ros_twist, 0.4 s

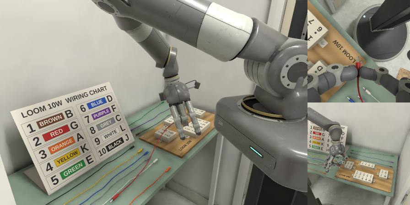R 117 -345 144, -26 15 -95, 19 98 10, 2, tips 0 -14 158, 30 96 176, 0 11 160, -30 96 175. Base. Camera 464 377 562, -27 -88 -38, -96 29 1

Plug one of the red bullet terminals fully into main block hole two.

twist: {linear: {x: -0.171, y: -0.088, z: 0.086}, angular: {x: -0.19, y: -0.59, z: -0.37}}
gripper: {position: 0.000}
thumb: {thumb_x: 0.000, thumb_y: 0.000, thumb_z: 0.000}
index: {index_x: 0.000, index_y: -0.004, index_z: 0.000}
middle: {middle_x: 0.000, middle_y: 0.000, middle_z: 0.000}
ring: {ring_x: 0.000, ring_y: 0.000, ring_z: 0.000}
cmd_vel: {linear: {x: 0.000, y: 0.000}, angular: {z: 0.000}}
